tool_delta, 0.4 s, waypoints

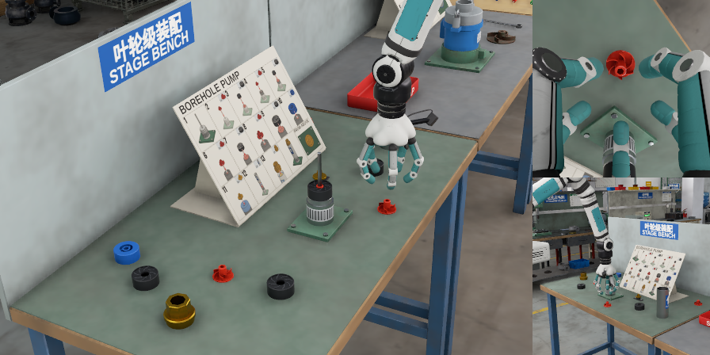R 233 858 1520, -1 100 0, -60 0 -80, 64, tips 0 -40 146, 38 -13 147, 24 32 147, -24 33 147, -39 -13 146. Base. Camera 951, -2 49 87, 100 5 0

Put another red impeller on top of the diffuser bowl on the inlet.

R499500534500500500489t500505500i493503500m496495500r504495500l505502500 B500500500
